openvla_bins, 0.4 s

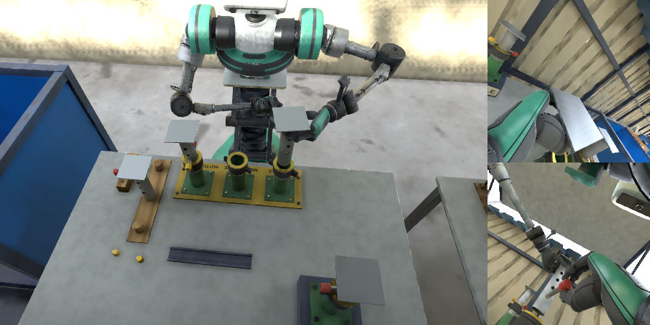R 127 -172 1159, 23 78 -59, 12 -62 -77, 14, tips 15 31 124, 23 61 125, 6 59 125, -10 43 56, -22 42 51. L 132 -115 925, -98 1 18, 9 -81 58, 33, tips 15 -23 124, 23 -70 125, 6 -72 125, -10 -43 56, -22 -42 51. Base. Camera 1074, -1 -58 -81

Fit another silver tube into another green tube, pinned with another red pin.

129 146 117 127 134 136 0 128 128 128 128 128 128 128 128 128 128 128 128 128 128 128 129 134 135 127 126 125 48 128 128 128 128 128 128 128 128 128 128 128 128 128 128 128 128 128 128
